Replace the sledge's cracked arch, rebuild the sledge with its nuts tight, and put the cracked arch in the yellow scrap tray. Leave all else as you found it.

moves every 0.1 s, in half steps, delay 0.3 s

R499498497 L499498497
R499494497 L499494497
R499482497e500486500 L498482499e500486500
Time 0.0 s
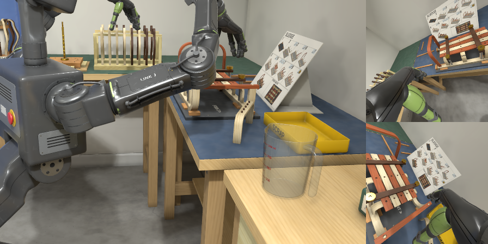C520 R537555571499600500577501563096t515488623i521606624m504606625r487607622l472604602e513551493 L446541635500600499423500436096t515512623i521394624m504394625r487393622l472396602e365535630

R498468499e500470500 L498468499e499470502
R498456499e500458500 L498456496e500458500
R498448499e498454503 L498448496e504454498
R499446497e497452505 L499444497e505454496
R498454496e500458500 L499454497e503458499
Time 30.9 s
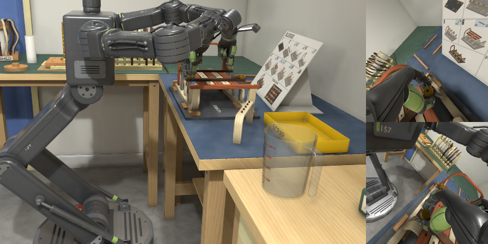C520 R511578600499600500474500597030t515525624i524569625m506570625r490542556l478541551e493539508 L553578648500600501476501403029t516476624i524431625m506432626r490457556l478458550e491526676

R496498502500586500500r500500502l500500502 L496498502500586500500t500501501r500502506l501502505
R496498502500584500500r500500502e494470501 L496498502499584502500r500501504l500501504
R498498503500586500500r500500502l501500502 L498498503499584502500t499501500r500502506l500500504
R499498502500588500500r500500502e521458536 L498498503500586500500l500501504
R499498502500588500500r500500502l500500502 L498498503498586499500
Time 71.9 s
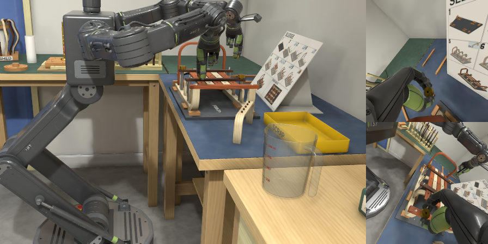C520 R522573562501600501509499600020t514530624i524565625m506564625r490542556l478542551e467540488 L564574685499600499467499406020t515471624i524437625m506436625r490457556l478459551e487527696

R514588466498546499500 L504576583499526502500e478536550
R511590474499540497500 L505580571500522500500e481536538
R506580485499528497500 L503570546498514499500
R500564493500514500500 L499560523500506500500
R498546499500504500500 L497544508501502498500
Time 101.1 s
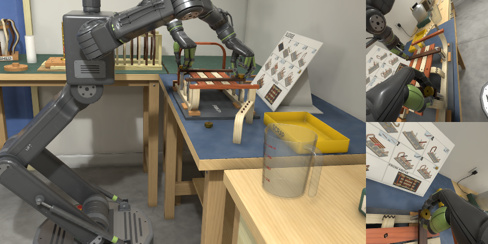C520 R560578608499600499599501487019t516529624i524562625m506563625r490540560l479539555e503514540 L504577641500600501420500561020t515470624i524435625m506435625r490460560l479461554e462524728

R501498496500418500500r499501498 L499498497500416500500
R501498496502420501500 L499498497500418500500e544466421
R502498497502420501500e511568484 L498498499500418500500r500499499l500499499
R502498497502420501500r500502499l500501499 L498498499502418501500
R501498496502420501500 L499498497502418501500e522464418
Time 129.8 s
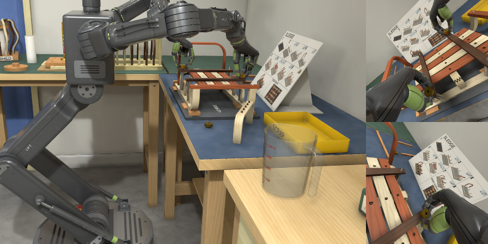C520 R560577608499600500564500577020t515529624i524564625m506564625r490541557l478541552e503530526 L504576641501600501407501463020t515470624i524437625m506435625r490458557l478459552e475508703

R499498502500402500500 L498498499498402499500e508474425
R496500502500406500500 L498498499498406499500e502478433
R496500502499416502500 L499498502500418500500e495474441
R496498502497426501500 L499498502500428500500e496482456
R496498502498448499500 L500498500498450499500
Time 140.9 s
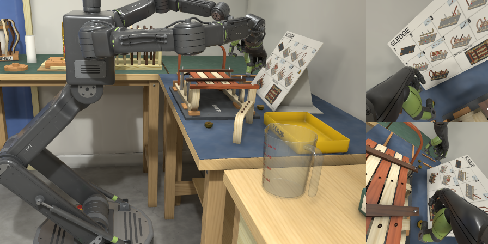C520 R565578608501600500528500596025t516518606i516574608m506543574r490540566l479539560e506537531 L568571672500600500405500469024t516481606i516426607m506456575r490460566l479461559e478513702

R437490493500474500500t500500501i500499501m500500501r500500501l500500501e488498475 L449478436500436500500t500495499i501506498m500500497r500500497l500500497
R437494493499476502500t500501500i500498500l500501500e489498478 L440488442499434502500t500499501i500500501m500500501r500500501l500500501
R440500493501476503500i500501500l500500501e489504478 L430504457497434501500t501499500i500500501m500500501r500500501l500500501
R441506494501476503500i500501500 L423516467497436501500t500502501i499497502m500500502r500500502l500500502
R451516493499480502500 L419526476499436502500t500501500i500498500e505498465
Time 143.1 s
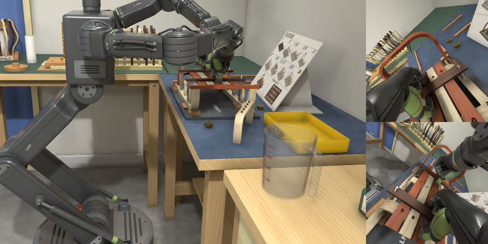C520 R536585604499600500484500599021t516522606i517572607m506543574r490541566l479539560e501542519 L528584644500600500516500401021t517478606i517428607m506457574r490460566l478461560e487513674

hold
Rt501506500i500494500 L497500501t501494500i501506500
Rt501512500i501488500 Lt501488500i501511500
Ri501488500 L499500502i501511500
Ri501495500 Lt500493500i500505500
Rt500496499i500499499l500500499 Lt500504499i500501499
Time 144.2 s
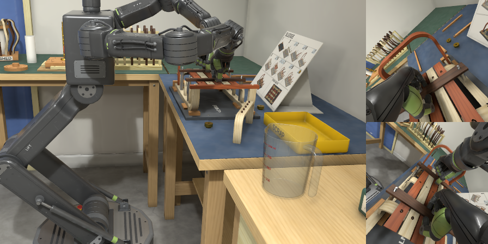C520 R536586604499600500484500599010t517528606i518562607m506543573r490541565l478539559e501542519 L529585645500600500516500401010t517472606i518438607m506457573r490460565l479461558e487513675

R498480503t501510496i502488495m500500497l500500498 L496480502m500500497r500500497l500500498
R498476503i501488494m500500497r500500497l500500498 L497476501m500500497r500500497l501499498
R497472501 L499474502
R497472501t500510495m500500497r499501497l500501498 L497476501i501512494m500500497r500499497l500499498
L497484501
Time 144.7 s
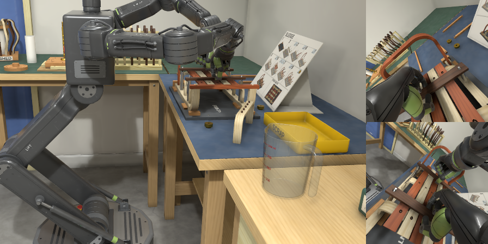C520 R536583604499600500484500599008t518530607i520562608m506543568r491540561l479540555e501541519 L528582645500600500516500401008t518470606i519438608m506456568r490460560l479460555e486511675

hold
R497498501m500501498r500501498l500501498 Lm500499498r499499499l500499498
hold
L496498502
Lr500498499
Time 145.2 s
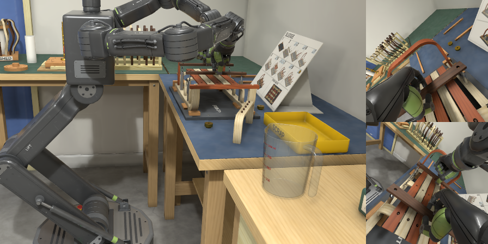C520 R536579604499600500484500599008t518530607i518562609m506544564r490541557l478541552e501540519 L529578645500600500516500401008t518470607i518438608m506456564r490459557l479459552e485510675

R495492489500504500500 L498478506500504500500
R491482467500514500500 L504446512500512500500
R484474443500524500500 L504416522500520500500
R476474423500532500500e442490426 L505396535500526500500e464450528
R470482414500534500500e431490424 L506400555500530500500
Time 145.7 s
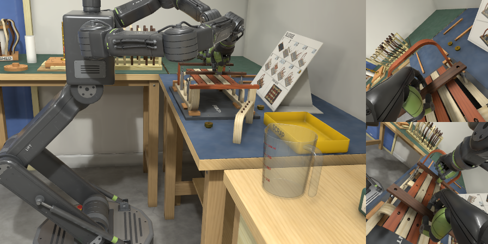C520 R536578602499600500487500599009t518530607i518562609m506545563r490542556l478542551e499539516 L529575646500600500514500401009t518470607i518438608m506455563r490457556l478458551e484507676

R469490411500536500500 L510418577501532498500
R469496411500538500500 L515448598501536498500e455472573
R468498412500538500500 L520482608500538500500e452482576
R468500412499538502500 L522510610500540500500e458502585
R469504411499538502500 L519530607500542500500e466528596
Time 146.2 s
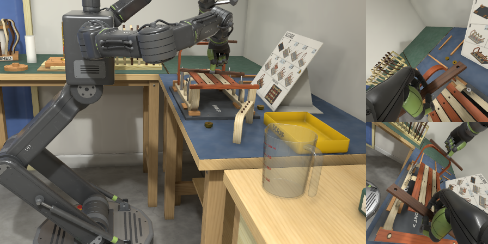C520 R529574580500600501518499598009t518530607i518562609m506545563r490542556l478542551e479539495 L532551660501600500487501401009t518470607i518438608m506455563r490457556l478458551e473496690

R471510412497538501500 L514548599501544498500e466544598
R474520414497542501500 L510562592501546498500e463548593
R479530420500544500500 L503570584501546498500e458550585
R484540428500544500500 L498574577501548498500e454554578
R491548436497546501500 L496576570500550500500e452562574
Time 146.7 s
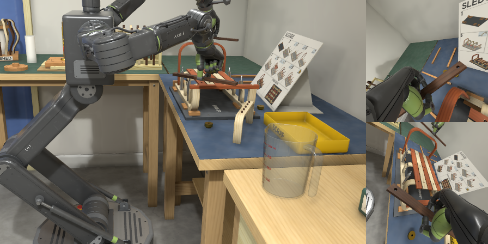C520 R521576555500600500552500585009t518530607i518562609m506545563r490542556l478542551e453544483 L537558688501600500449501414009t518470607i518438608m506455563r490457556l478458551e462503716

R496552439497550501500 L492578565500552500500e450570570
R500554444500552500500 L489580563498554499500e445580566
R505554450500552500500 L488580560499554497500e442580557
R508556457498550499500 L489582555499552497500
R508564464498544499500 L489588551500548500500
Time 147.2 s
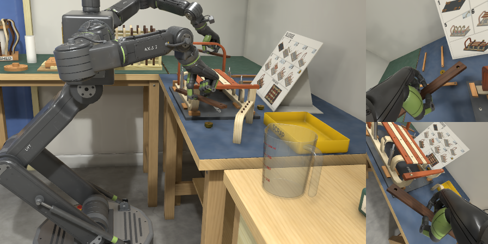C520 R519589536499600500585500553009t518530607i518562609m506545563r490542556l478542551e435548481 L537580708500600500415501447009t518470607i518438608m506455563r490457556l478458551e449521736

R507562476498532499500 L493584539500538500500
R505556486500518500500 L496574524501524498500e490544510
R501542496500508500500 L498558511501510498500
R498532499 L498542503
R497520501 L498526499
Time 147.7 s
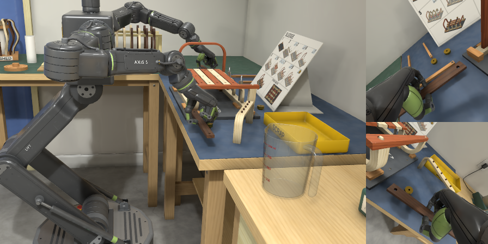C520 R520605526500600500598500518009t518530607i518562609m506545563r490542556l478542551e433547481 L534603721501600500401501486009t518470607i518438608m506455563r490457556l478458551e440536743

L498510499t499491495i503513493
hold
hold
hold
hold
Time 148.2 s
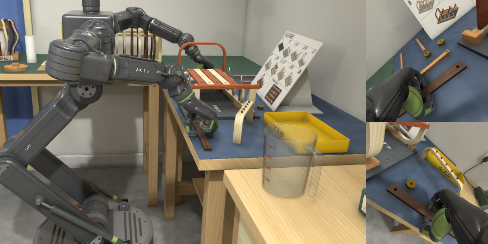C520 R520612526500600500599500516009t518530607i518562609m506545563r490542556l478542551e434547481 L534611721501600500401501489009t518470607i518438608m506455563r490457556l478458551e441539743

R501500498
L501500498
R501500498
hold
hold
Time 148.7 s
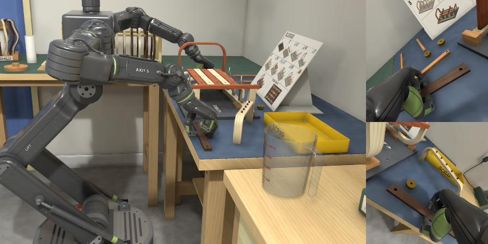C520 R521612526500600500599500516009t518530607i518562609m506545563r490542556l478542551e434547481 L534611721501600500401501489009t517470607i519438608m506455563r490457556l478458551e441539743

hold
Lt500496498i500507497
Lt500501500i500501500
Lt500502500i500498500
L500496500t500505501i500496500
L498478499t499509501i499489499m500501503r500501502l500501501
L498458499t499507500i498491499m500500506r500503503l501503503
L499452502t500503499m500500506r500501505l501502505
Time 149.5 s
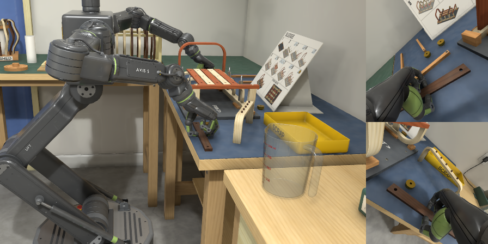C520 R521612526500600500599500516009t518530607i518562609m506545563r490542556l478542551e434547481 L534611721501600500401501489011t517472607i519436608m506455563r490457556l478458551e442539743

L500458500t500500499i499499500m500500506r500501503
L500474500m500501505r500500502l500500502
Lm500500504r500500502l500500503
Lr500500502
L500498500m500500501r500500502l500500503
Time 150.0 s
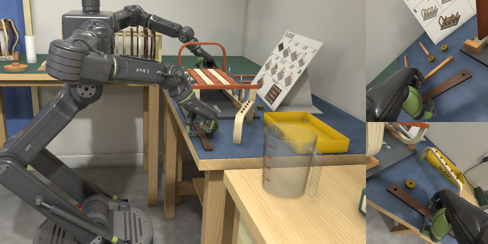C520 R521612526500600500599500516009t518530607i518562609m506545563r490542556l478542551e434547481 L534602721501600500401501489023t517479607i517427608m506456571r490459561l479461555e439537743

Lr500500502
Lt501502504i499497506m500500505
Rt499509495i502487493r500501500 Lt501510513i500487515m499495523r500501501
Lt501522517i504475516m499477542r500501501
Lt500528511i506475508m500446542r500501501
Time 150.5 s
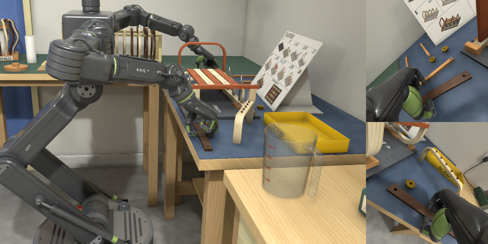C520 R521612526500600500599500516009t518530607i518562609m506545563r490542556l478542551e434547481 L534601721501600500401501489023t517480608i517426610m506457575r490459564l478461559e439537743

Lt498520503i506484501m501445525r500500501
Lt498510499m501466506
Lt498504499m501485500
Li501500500
hold
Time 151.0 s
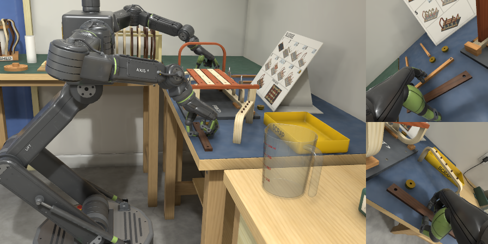C520 R521612526500600500599500516009t517530607i518562608m506545563r490543556l478542551e434547481 L534601721501600500401501489096t516510624i523394624m506399626r490460566l478461559e439537743

Rt500507497i502490495 L499494497t500495501i500505501m500506500
R500500500500498500500t500502499i501496499 L495476482498500499500t500489502i500512501m500512500
Rt500499500i500501500 L490454464t500486501i500511500
Rt500496500i500503500 L486434449498498499500t500488500i500507499m500511500e498472496
R498494499500502500500t499495500i499505500 L486420439497496501500t500491499i500508499m500511499
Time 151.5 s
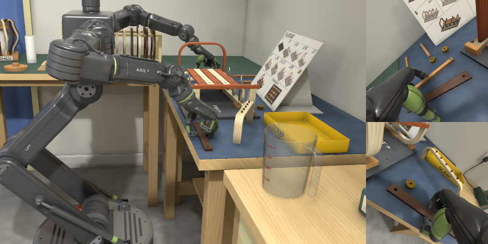C520 R521612526500600500599500516009t518529607i518562609m506545563r490543556l478542551e434547481 L534599719502600500401501489090t515506624i523402627m506400626r490460566l478461559e439536743

R499472502500500500500t497488499i498514499m500499505r500500503l500499504 L485414434497496501500t500489500i500511500m500511500
R500446507501496498500t499493499i499511499m500500506r500499504l500499503 L485414434t500488500i500511500m500512500
R499426526502482494500i499506499m500500506r500498507l501498505 L483414433497498498500t500489500i500512500m500512500
R498420545502468489500m500500506r500499504l500500503e496508499 L482416434t500501500i500501500m500501500e515456481
R500428560505454486500i500499500m500499505r500501503l500500503 L483416433497498501500t500495499i500503499m500503499r500500499
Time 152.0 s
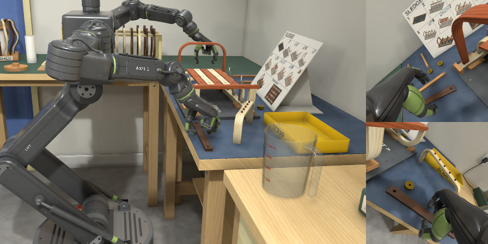C520 R521606526500600500598500517025t516519607i516574608m506544567r490542559l478541553e433547481 L530578703502600498401502486054t515487625i523419626m506418626r490460566l478461559e440528741

R500440570507446483500r500500502l500500502 L484416431497496501500t500497500i500504500m500504500r500500501
R501446576511444484500 L484422428496496499500r500500501
R503450577513442485500r500499502l500500501 L484428424t500498500i500501500m500501500
R503454577513442485500l501500501 L487444413498500499500t501488498i500505499m500505499r500500498l501500499e530448460
R502456579515442486500 L486464403497500498500t500496499i500503499m500502499r500500499l501500500e534450453
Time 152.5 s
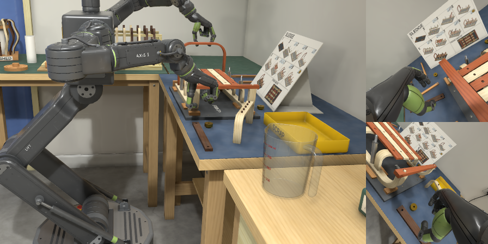C520 R521588543512599508582486556025t516519606i516574607m506543574r490541564l478540558e435548481 L526556684504600495402503483039t515480624i523427625m506427625r490460566l478461559e445516735

R502460579517442490500 L486492401t500491498i500506499m500506498r500500498l500500498e540460452
R503462580517444492500l500499501 L486516401497500498500t499505501i500498501m500498501r500500501l500500501e545470448
R503466584519444494500 L486540403e550480449
R502470586519442494500 L486554410496502499500e551488447
R502474589519442496500 L486562415
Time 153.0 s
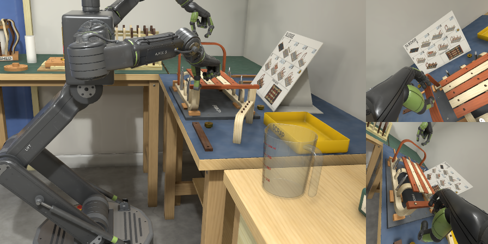C520 R523577565513595529539468586025t516519606i516574607m506543574r490541566l479539559e451545483 L522549658506600493402505482026t515472623i524431625m506431624r490460565l479461558e455504723

R503482587520444499500 L484564421497500498500
R503508570517454500500 L483564423497500498500
R499530550512468501500 L484560428
R497540525506484499500 L485544444498500499500
R496538509 L488530460e526504459
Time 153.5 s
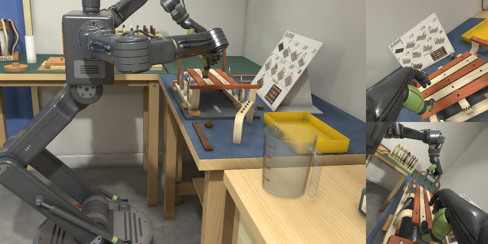C520 R523573588495588548492452587025t516519606i516574607m506543574r490541566l479539559e476544493 L519566634507599491402505483035t515478624i524428626m506428625r490460566l479461560e470503706

R497522501 L494516481498500499500
hold
L498498503
hold
hold
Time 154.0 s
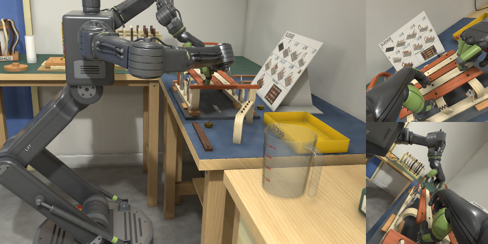C520 R523580591491586550486450585025t516519606i516574607m506543574r490541566l479539559e480547496 L517574624508599490402506483035t515478624i524428626m506428625r490460566l479461560e476505697

R497498501
R494498501
L498496503
hold
hold
hold
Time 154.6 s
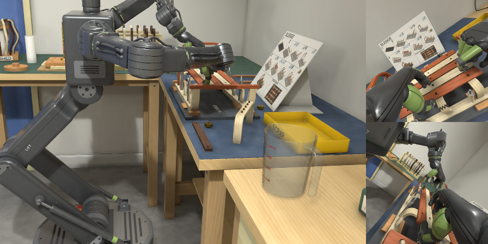C520 R523580591491586550486450585025t516519606i516574607m506543574r490541566l479539559e479547496 L517574624508599490402506483035t515478624i524428626m506428625r490460566l479461560e476505698

R498512503
R498528503
R499532504
R497526508499500502500
R494514515
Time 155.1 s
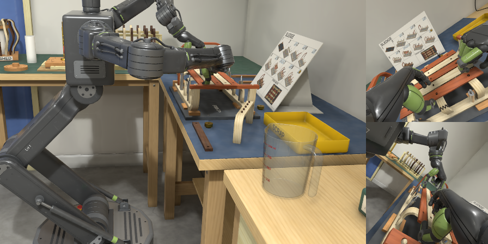C520 R523584591491586550486450585025t516519606i516574607m506543574r490541566l479539559e480548496 L517574624508599490402506483035t515478624i524428626m506428625r490460566l479461560e476504698

R495502521
R496488517
R496480509
R497476505
R498474503
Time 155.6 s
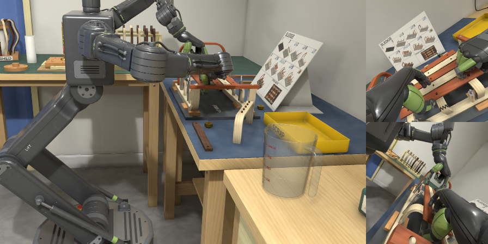C520 R522587595491587549487450586025t516519606i516574607m506543574r490541566l479539559e482550497 L517574625508599490402506483035t515478624i524428626m506428625r490460566l479461560e476504698

R498470503
R498468503
R498478503
hold
hold
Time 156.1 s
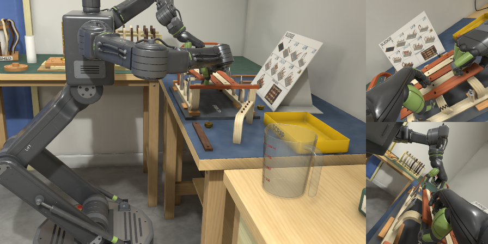C520 R522580595491587549487450586025t516519606i516574607m506543574r490541566l479539559e482548497 L517574624508599490402506483035t515478624i524428626m506428625r490460566l479461560e476504698

hold
L498510503
L498520503
L498524503
L498520503
L496512502
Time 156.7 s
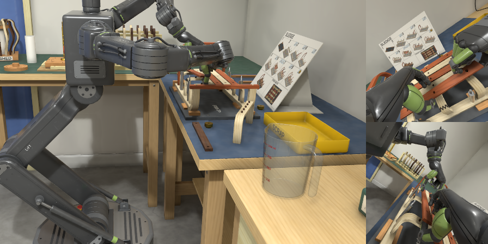C520 R522579595491587549487450586025t516519606i516574607m506543574r490541566l479539559e482548497 L517575625508599490402506483035t515478624i524428626m506428625r490460566l479461560e476505698

L497502501498500499500
hold
hold
Lt500494500i500507500m500506500
Lt500488500i500513500m500512500
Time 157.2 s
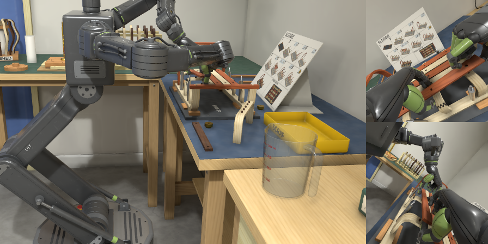C520 R522579595491587549487450586025t516519606i516574607m506543574r490541566l479539559e482548497 L517579625508599489402506483035t515478624i524428626m506428625r490460566l479461560e478507698

Lt500488500i500513500m500513500
Lt500499500i500501499m500503499
Rt500501500 Lt501492498i499504498m500502498r500500499l500500499
Lt502484495i499507497m499505497r500500497l500500497
Lt503479493i499510497m499508496
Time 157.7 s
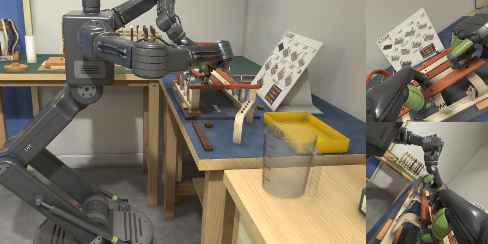C520 R522579595491587549487450586025t517519606i516574607m506543574r490541566l479539559e482548497 L517579625508599489402506483022t514473625i524436627m506436627r490460566l479461560e478507698

R500498500 Lr500500497l501499497
R509502494 L497490501503500502500t502481494i498510497r500500497
R519504486501500498500 L497480501508500503500t502482494r500500497l501499498
R532502485 L498474499514500500500r500500497l500500498
R537500492 L499478497519500501500
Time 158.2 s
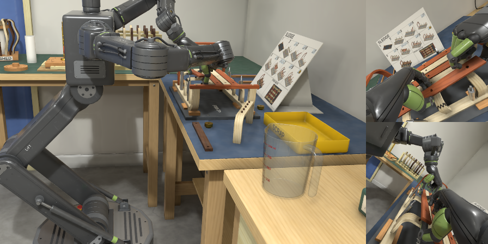C520 R523579595491587549487450586024t516519606i516574607m506543574r490541566l479539559e482548497 L517579625508599489402506483021t515472624i524436626m506436625r490460562l479460556e478507697

R523500499e512510511 L498486499513500502500r500499497l500500498
R506500502e504510505 L497494501e498490489
hold
Lm500508497r499499499l500499499
hold
